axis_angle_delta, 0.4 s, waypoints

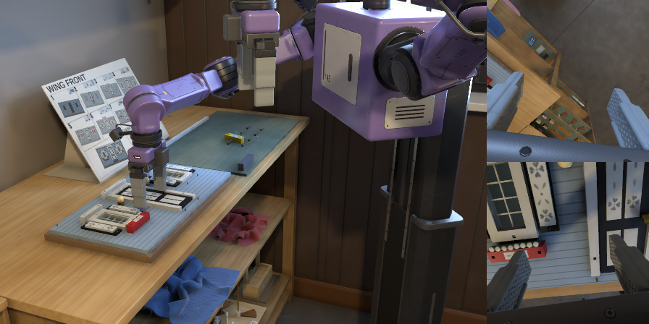R 560 -46 76, 1 1 -100, -53 -85 -1, 88. L 402 300 395, 0 0 -100, 0 100 0, 94. Base. Camera 610 1091 600, -22 -90 -37, -97 24 -1

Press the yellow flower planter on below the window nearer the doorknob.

right position: -8.5 -13.5 -0.1; rotation: -0.03 0.01 1.00 19.6
left position: 0.0 0.0 0.0; rotation: 0.91 -0.32 0.26 0.1
base: 0.0 0.0 0.0
